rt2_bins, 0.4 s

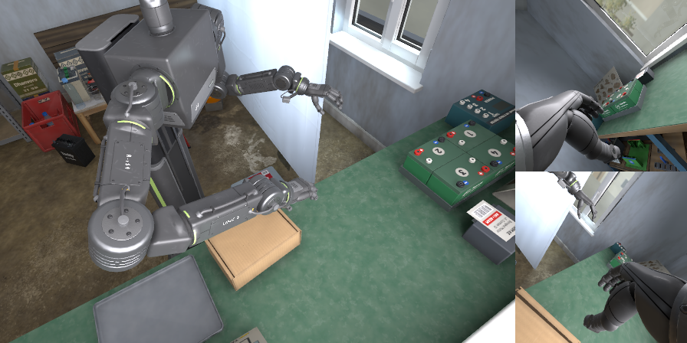R 429 -186 931, 10 14 -98, 57 80 17, 50, tips 12 8 104, 17 71 105, 3 71 106, -11 71 102, -23 73 92. L 481 239 923, 57 -8 -82, -81 12 -57, 58, tips 13 -4 104, 17 -75 106, 3 -75 105, -10 -75 102, -23 -77 91. Base. Camera 489 -668 1616, -21 62 -75, 97 24 -8

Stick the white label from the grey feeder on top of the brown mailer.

0 128 128 128 128 128 128 97 128 128 128 128 128 128 128 128 128 128 128 128 128 128 128 128 128 128 128 128 128 72 128 128 128 128 128 128 128 128 128 128 128 128 128 128 128 148 126 179
